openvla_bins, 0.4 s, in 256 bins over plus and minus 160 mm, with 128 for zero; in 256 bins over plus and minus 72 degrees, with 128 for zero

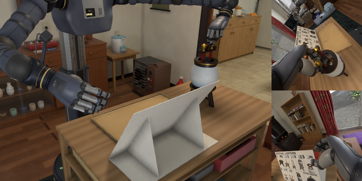R -97 9 685, 73 25 64, 56 34 -76, 34, tips 15 23 125, 21 71 125, 4 71 125, -12 72 122, -28 74 109. L 393 -243 1250, -1 91 41, 70 -28 65, 16, tips 16 -32 124, 24 -63 125, 6 -63 125, -11 -42 56, -22 -42 51. Base. Camera 618, 1 -91 -41

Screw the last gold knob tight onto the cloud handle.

128 128 128 128 128 128 91 128 128 128 128 128 128 128 128 128 128 128 128 128 128 128 127 128 128 128 136 132 1 128 128 128 128 128 128 128 128 128 128 128 128 128 128 128 128 128 128
